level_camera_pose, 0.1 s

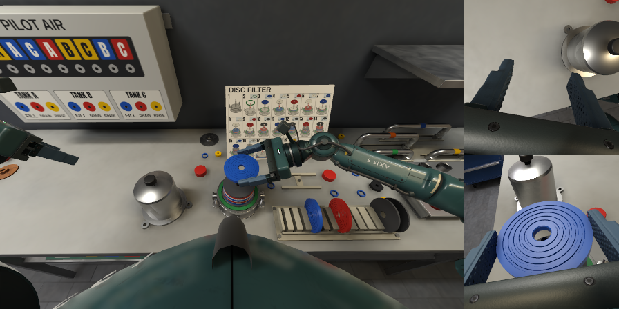R 29 373 302, -93 38 1, 0 -1 100, 97. L -398 289 270, 17 91 38, 91 0 -42, 61. Base. Head 0 47. Camera 559, 0 73 68, 100 0 0
R507593326407538501500499600097 L401572317517591538591500458061 B500500500 E500500

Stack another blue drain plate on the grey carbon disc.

R506594326406535500500499600087
